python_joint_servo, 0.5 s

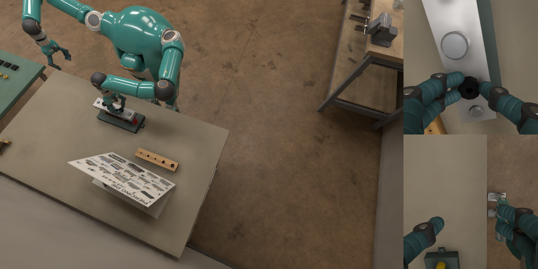R joints 73 116 -47 131 117 -88 -141, 290 -373 1069, 0 0 -100, -100 0 0, 62, tips 0 -40 145, 12 39 147, -12 39 147. L joints 101 46 -71 108 -84 93 -112, 409 54 1003, 2 3 -100, -96 27 -1, 18, tips 0 18 145, 12 -16 146, -12 -19 146. Torso joints 470. Base. Camera 780 714 1983, -36 -17 -92, -37 93 -2
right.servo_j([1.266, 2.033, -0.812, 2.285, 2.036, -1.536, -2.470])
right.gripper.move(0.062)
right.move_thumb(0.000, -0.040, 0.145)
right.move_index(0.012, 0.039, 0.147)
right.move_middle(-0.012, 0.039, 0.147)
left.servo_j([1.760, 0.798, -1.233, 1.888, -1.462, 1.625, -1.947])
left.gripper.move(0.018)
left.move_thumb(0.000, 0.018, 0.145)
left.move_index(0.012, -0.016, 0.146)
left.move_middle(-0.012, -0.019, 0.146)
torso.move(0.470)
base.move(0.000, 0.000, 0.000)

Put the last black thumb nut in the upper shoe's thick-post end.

right.servo_j([1.265, 2.029, -0.812, 2.285, 2.035, -1.538, -2.467])
right.gripper.move(0.063)
left.servo_j([1.739, 0.818, -1.214, 1.917, -1.484, 1.613, -2.579])
left.gripper.move(0.003)
left.move_thumb(0.000, 0.010, 0.142)
left.move_index(0.012, -0.013, 0.145)
left.move_middle(-0.012, -0.009, 0.144)
